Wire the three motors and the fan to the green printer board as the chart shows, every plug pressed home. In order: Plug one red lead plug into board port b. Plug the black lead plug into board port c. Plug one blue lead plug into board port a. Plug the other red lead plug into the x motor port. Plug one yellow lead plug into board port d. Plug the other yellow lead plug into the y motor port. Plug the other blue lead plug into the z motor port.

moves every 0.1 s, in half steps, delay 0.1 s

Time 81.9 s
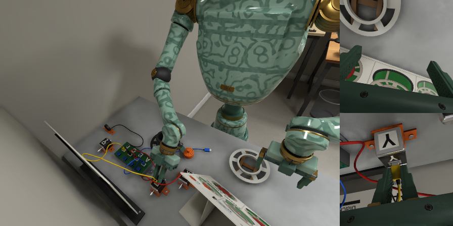C543 R466658319458572445579500439014e478597418 L573641312500600501580500440110e644577318

R498524501
R498524501
hold
R498512501
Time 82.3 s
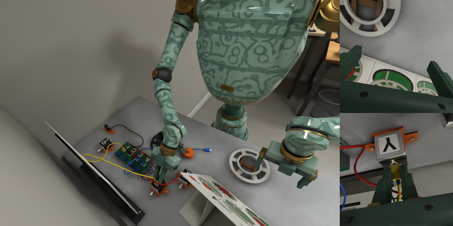C543 R466660319458572445579500439014e478598418 L573641312500600501580500440110e644577318

R498506501
R498502501
R498498501
R498496501
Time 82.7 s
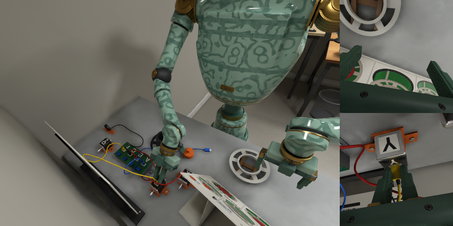C543 R466660319458573445579500439014e478598418 L573641312500600501580500440110e644577318

hold
hold
R498496501500500500510
R498496501500500500509
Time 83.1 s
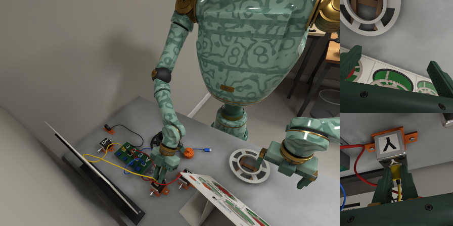C543 R466660319459573446579500439014e478598418 L573641312500600501580500440110e644577318

R501498502
hold
hold
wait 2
R514478517
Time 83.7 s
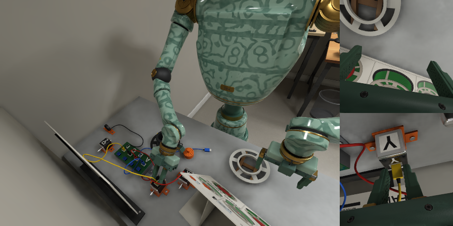C543 R466659319459573446579500439023e478597418 L573641312500600501580500440110e644577318

R528456537e477506541
R536434549499502496500e472506550
R540420550498504488500e477504548
R542420541500510472500
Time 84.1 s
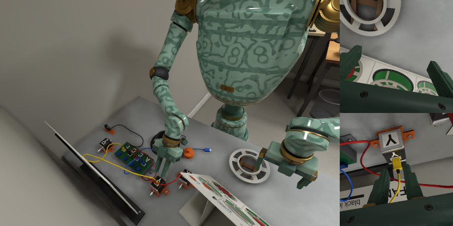C543 R471651325459573446579499439023e474599425 L573641312500600501580500440110e644577318

R543430532502518456508
R553446532505522446500
R562458537507522447500
R573474543509524448500
